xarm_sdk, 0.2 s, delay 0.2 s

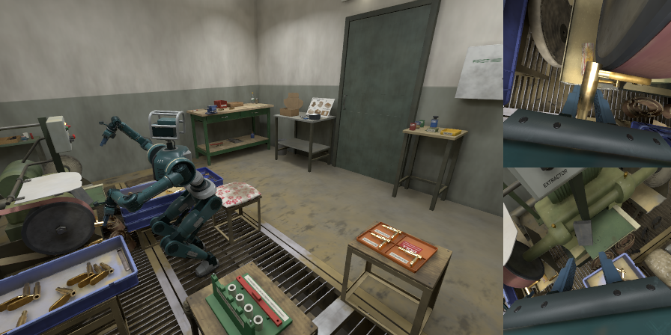R 370 -542 995, 57 -26 -78, -42 -91 0, 44. L 502 -85 580, 46 -4 -89, -5 -100 2, 27. Base. Camera 466 1546 1437, -54 -76 -36, -81 59 -4
right.set_servo_cartesian([370.4, -541.6, 994.7, -179.7, -38.7, -25.1])
right.set_gripper_position(338)
left.set_servo_cartesian([501.9, -84.8, 579.5, 179.0, -27.3, -2.2])
left.set_gripper_position(206)
base.move(0.0, 0.0, 0.0)

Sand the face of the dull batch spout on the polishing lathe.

right.set_servo_cartesian([370.0, -541.4, 995.0, -179.7, -38.7, -25.1])
left.set_servo_cartesian([506.0, -83.9, 580.5, 177.6, -28.6, -0.5])
left.set_gripper_position(2)
base.move(0.0, 0.1, 0.0)
